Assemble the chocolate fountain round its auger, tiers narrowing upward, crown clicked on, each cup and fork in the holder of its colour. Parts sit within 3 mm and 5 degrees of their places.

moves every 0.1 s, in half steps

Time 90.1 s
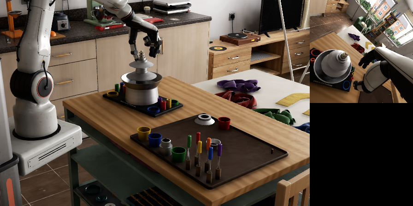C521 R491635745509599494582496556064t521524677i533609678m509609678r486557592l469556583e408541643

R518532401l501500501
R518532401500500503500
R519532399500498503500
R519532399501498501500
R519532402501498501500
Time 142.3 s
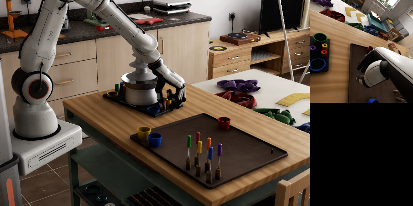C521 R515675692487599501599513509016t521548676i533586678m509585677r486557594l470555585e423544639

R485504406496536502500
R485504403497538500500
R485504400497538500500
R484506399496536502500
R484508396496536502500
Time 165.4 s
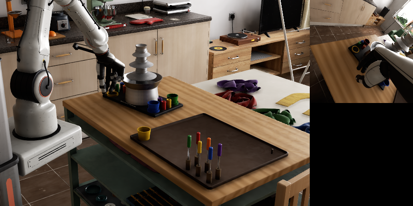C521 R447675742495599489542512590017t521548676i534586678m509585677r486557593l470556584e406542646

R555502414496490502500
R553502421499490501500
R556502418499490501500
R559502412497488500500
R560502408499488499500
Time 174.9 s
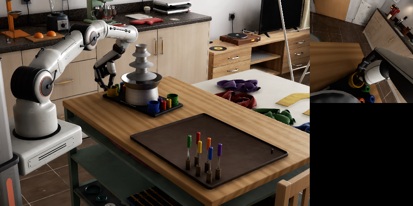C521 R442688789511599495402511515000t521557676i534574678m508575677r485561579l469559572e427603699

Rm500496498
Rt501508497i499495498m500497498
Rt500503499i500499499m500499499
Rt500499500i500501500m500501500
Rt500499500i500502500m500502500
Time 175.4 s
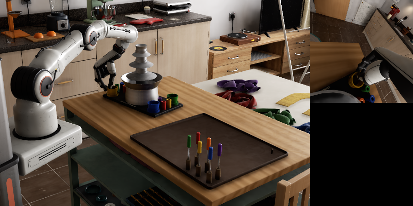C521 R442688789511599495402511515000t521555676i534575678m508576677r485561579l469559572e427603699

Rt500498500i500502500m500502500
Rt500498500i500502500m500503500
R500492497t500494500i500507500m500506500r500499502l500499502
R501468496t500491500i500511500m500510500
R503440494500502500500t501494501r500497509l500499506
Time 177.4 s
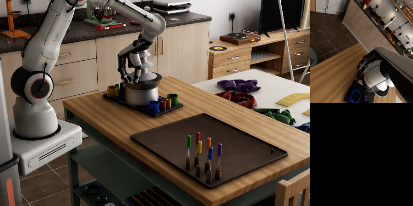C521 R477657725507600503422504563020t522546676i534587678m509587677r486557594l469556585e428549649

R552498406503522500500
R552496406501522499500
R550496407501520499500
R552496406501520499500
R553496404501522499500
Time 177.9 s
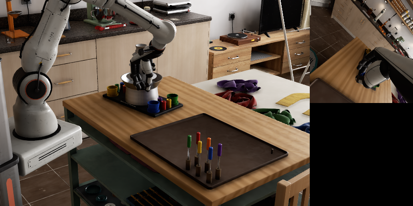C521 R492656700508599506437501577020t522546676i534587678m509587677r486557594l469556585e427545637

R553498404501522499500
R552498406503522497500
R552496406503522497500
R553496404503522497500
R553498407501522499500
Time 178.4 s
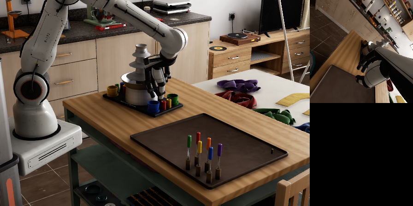C521 R506656674511599508455498589020t522546676i534587678m509587677r486557594l469556585e428544627

R552498408501520499500
R552498406501520496500
R552496408501520496500
R552496408501522496500
R552498408501520496500
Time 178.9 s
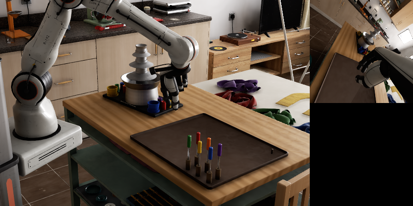C521 R521655648515598509473495596020t522546676i534587678m509587677r486557594l469556585e432546618

R550498407501520496500
R552498408500520497500
R552498406500520497500
R553496407501518496500
R550496410501518496500
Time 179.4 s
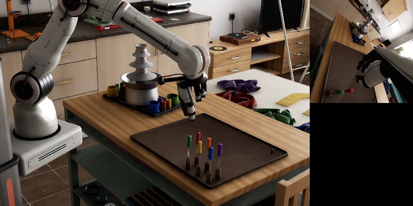C521 R535655622519598509491493599020t522546676i534587678m509587677r486557594l469556585e439550609

R550498410500518494500
R550500410500516494500
R548504415500516497500
R535518437500514497500
R522528460498510496500
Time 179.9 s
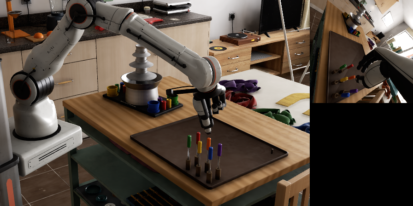C521 R547657600522597508505491599020t522546676i534587678m508587677r486557594l469556585e447558599

R510522484
hold
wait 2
R499498501
hold
R497498503
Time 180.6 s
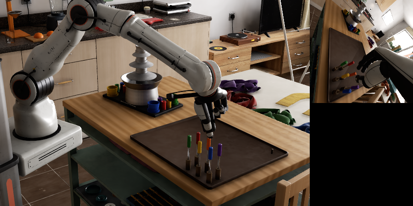C521 R548659599523597506506492600020t522546676i534587678m509587677r486557594l469556585e448559598

R496500504
hold
R499498501
hold
R499498501
R499504501
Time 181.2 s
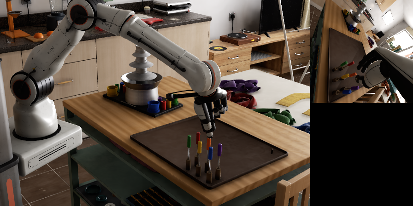C521 R548659599523597506506492600020t522546676i534587678m509587677r486557594l469556585e448559598

R497516500
R497528500
R499536499
R497534500
R497524500
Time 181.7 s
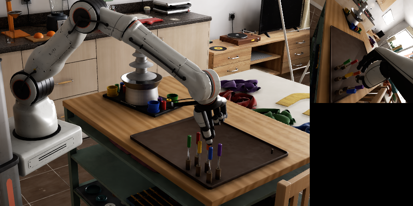C521 R548667599523597507506492599020t522546676i534587678m509587677r486557594l469556585e450561597

R499512501
R499504501
hold
hold
Rt500502500i500496499m500498500
R499496501t500504500i500494499m500496500
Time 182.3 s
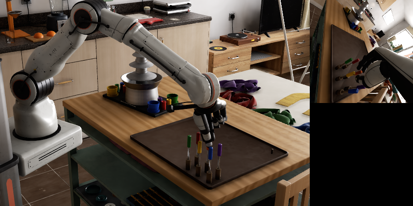C521 R548669599523597506506492600018t522547676i534585678m508586677r486557594l469556585e451562597

Rt500504500i500495500
Rt500504500i500496500m500496500
Rt500504500i500496500m500496500
Ri500495500m500496500
Rt499504500i500496500m500496500
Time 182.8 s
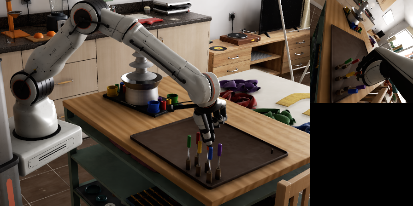C521 R548668599523597506506492600006t522552677i534578678m508580678r486557594l469556585e451561597

Rt499504500i500495500m500496500
Rt500501500i499499500m501500500
R497496500t501504498i499499499m500499499r500500499l501500499
R497480500t501508497i499498499m500497498r500500496l501500496
R499456501t501510497i499496498m500496498
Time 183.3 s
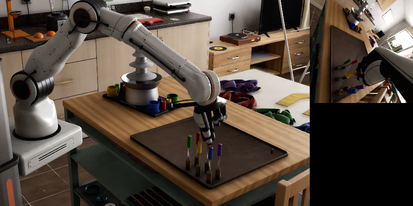C521 R548666599523597506506492599003t522554676i534577678m509579678r486557591l470556582e450561597

R499424501t501507498r500500496l501501496
R499404501t500506498r500500496l501501496
R500392500t500507498r500500496
R499390501500502503500m499496498r500501496l500501497
R494392506500504503500t500508498i499496499r499501496l500501497
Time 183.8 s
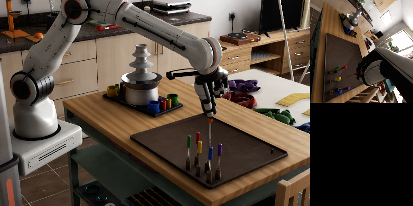C521 R547639599523597506507492599002t522555676i534576678m509579677r486557585l470557577e443555600

R490394516501504501500r499501496l500501497
R480400533500504500500
R469414550499504501500m500495498r500501497l500501497
R458430570499504501500
R452448582501504501500
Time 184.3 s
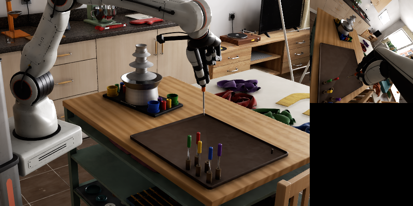C521 R540616612523597505511493599001t522555676i534576678m508579677r486558581l469559573e431546607

R448466589501504501500r499502499
R445478592501504501500
R443488592501504501500
R441494593501504501500i499496499r500502499
R441500593501504501500
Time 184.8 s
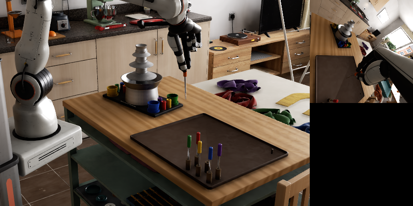C521 R527612634522597504515493599001t522555676i534576678m508579677r485560580l469559572e412539617

R443500595501504501500
R445500592503504500500
R443500592503504500500
R444500590500504500500
R444500593500504500500
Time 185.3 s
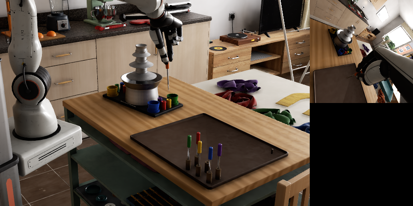C521 R511613663522598502520493598001t522555676i534576678m508579677r486561579l469559572e394537620

R445500592503504500500
R444500590503504500500
R444500590503504500500
R445500592503504500500
R445500592503506500500
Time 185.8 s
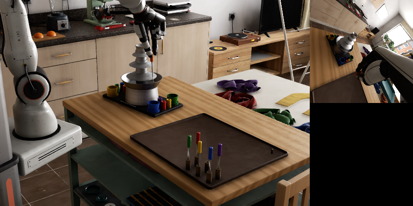C521 R496613688522598501525493597001t522555676i534576678m508579677r486561579l469559572e384538616

R445500592
R445500592501504501500
R445500592501504501500
R447500593503504500500
R448500594503504500500
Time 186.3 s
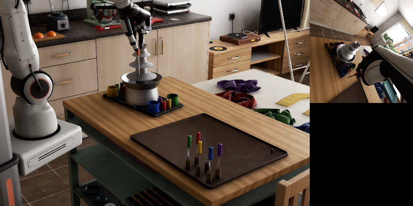C521 R481614713521598500530493595001t522555676i534576678m508579677r486561579l469559572e385538613

R450500596503504500500
R453500596503504500500
R453500599503504500500
R454502600503504500500
R458502599503504500500t499508497
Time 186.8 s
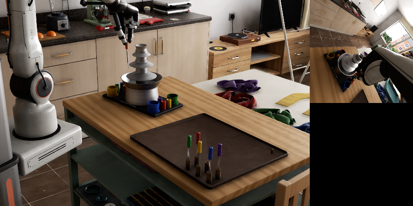C521 R468614740521598500534493594001t522555676i534576678m508579677r486561579l469559572e393537619

R461500598504504501500
R465500600503504503500
R470502604501504501500
R478502604501504499500
R484502606503504500500
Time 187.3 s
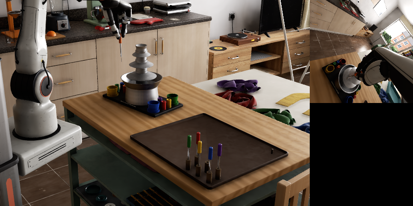C521 R460614768520598499538493592001t521555676i533576678m508579677r486561579l469559572e401539638

R499504605503504500500
R511510602503504500500
R516534593503506500500
R517562577
R517586552504504498500
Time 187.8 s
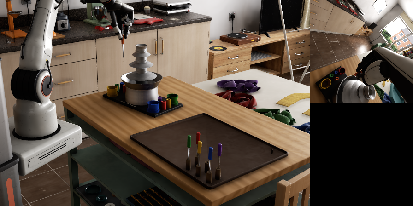C521 R462624793519598498542494590001t521555676i533576678m508579677r486561579l469559572e408549663

R513598529504504498500
R507604513504504498500
R506602503
R504586498503502500500
R504564496
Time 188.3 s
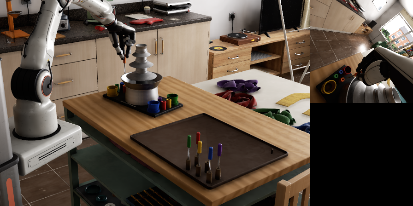C521 R463648797519598499545493589001t521555676i533576678m508579677r486561579l469559572e410555671

R503532494
R501510496
hold
hold
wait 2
R503498494
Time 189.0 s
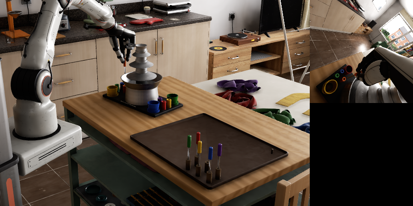C521 R463653796519598499545492589001t521555676i533576678m508579677r486561579l469559572e410556672

R504498493
R503498494500502500500
hold
hold
hold
R500498497
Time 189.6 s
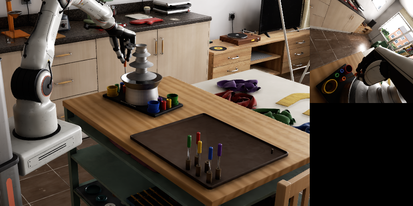C521 R463653796519598499546492589001t521555676i533576678m508579677r486561579l469559572e410556672

R497498497501500501500
R497500497502500504500
R500500497502500504500
R500502497
R500504497501500501500
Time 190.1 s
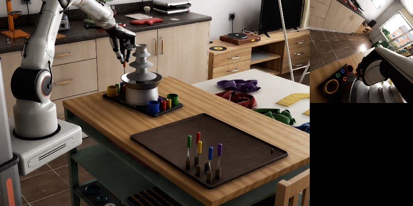C521 R463654796517599500546492589001t521555676i533576678m508579677r486561579l469559572e411556672

R500508497
R501510496
R501510496
R500508497
R500504497
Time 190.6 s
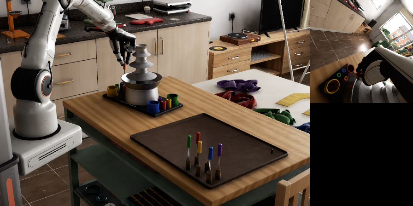C521 R463657796516599500546492588001t521555676i533576678m508579677r486561579l469559572e411556673

hold
hold
R500508497t499507498m500497499
R501518496t499505499i500498499m500498500
R501522496t499504499r500500501l500500501
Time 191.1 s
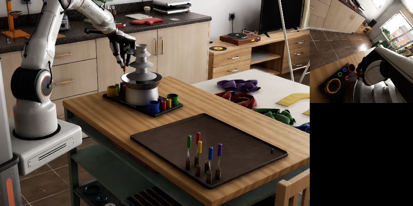C521 R463659796517599500546492589002t521554676i534576678m508579678r486561579l469559572e411557673

R501518496t499503499i500499499m500498499r500499502l501500502
R500518497r500499503l501499503
R500516497t499502499m500499499r500499503l501499503
R500516497r500499503l501499503
R500516497i500500501r500499503l501499503
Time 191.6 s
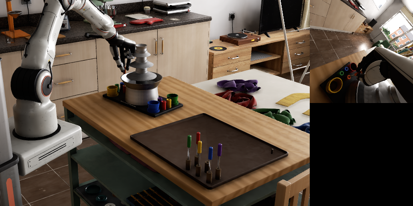C521 R463665796517599500546492588003t521554676i534576677m508579677r486559584l470558576e412558675

R500510497t500502500r500499503
hold
Ri499499499m500499500l500500501
Rr500499501
Rt500499500i500501500m500501500l500500501
Rt501499500
Ri501501500
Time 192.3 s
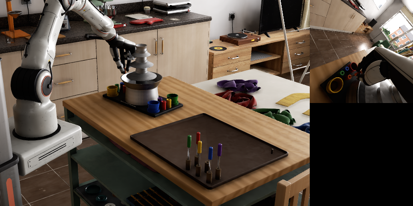C521 R463666796517599500546492588005t521553677i534577678m508580678r486558587l469557579e412559676

Rt501499500m500501500
Rt500499500i500501500
Ri500502501
Rm500501500
Rt499499500i500501500
Ri500501500m500501500
hold
Rt500499500
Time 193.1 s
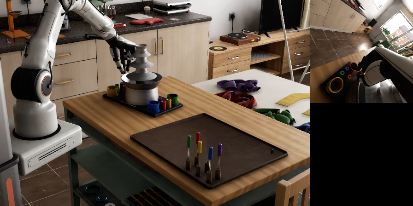C521 R463666796517599500546492588010t521550677i534581679m509582678r486558587l469557579e412559676

Rt500499500i500501500
Rt500499500
Ri500501500m500501500
Rt500499500i500501500
hold
Ri500501500m500501500
Rt500499500
Ri500501500
Rt500499500i500501500m500501500
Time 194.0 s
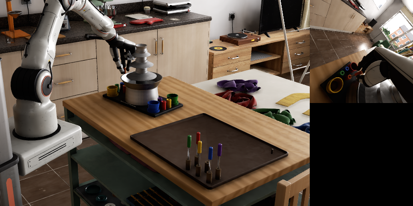C521 R463666796517599500546492588014t520548677i534583679m509584678r486558587l469557579e412559676

Rt500499500
Rt500499500i500501500
Rt500499500m500501500
Rt500499500i500501500
Rt500499500
Rt500499500i500501500m500501500
R500494497t500499500
R500468497t500498500i500501500
R501438496m500501500
R500410492501498501500t500499500i500501500
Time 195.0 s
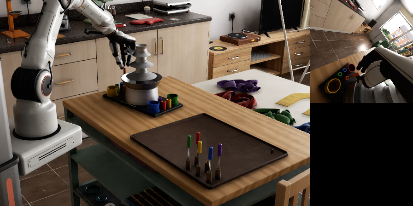C521 R463657796517599500546492589019t520545677i534585679m509586678r486558587l469557579e411557673

R498400482501496501500
R495402462501494501500i500501500m500501500
R490418438499494501500
R487448415499494501500i500501500
R485480400500494503500m500501500
